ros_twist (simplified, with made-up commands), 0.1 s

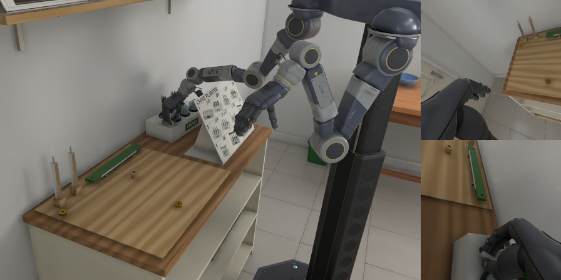R 467 -595 91, 2 -10 -99, 99 14 0, 7, tips 15 36 124, 24 57 125, 6 58 125, -10 40 61, -21 40 55. L 428 145 385, 0 0 -100, -100 0 0, 96, tips 15 12 123, 21 -106 124, 4 -106 125, -13 -107 122, -28 -104 102. Base. Camera 924 1025 835, -34 -83 -45, -93 35 5

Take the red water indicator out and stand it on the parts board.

right_twist: {linear: {x: -0.010, y: 0.010, z: 0.038}, angular: {x: 0.00, y: 0.00, z: 0.00}}
right_gripper: {position: 0.000}
right_thumb: {thumb_x: 0.000, thumb_y: 0.000, thumb_z: 0.000}
right_index: {index_x: 0.000, index_y: 0.000, index_z: 0.000}
right_middle: {middle_x: 0.000, middle_y: 0.000, middle_z: 0.000}
right_ring: {ring_x: 0.000, ring_y: 0.000, ring_z: 0.000}
right_little: {little_x: 0.000, little_y: 0.000, little_z: 0.000}
left_twist: {linear: {x: 0.000, y: 0.000, z: 0.000}, angular: {x: 0.00, y: 0.00, z: 0.00}}
left_gripper: {position: 0.096}
left_thumb: {thumb_x: 0.000, thumb_y: 0.000, thumb_z: 0.000}
left_index: {index_x: 0.000, index_y: 0.000, index_z: 0.000}
left_middle: {middle_x: 0.000, middle_y: 0.000, middle_z: 0.000}
left_ring: {ring_x: 0.000, ring_y: 0.000, ring_z: 0.000}
left_little: {little_x: 0.000, little_y: 0.000, little_z: 0.000}
cmd_vel: {linear: {x: 0.000, y: 0.000}, angular: {z: 0.00}}
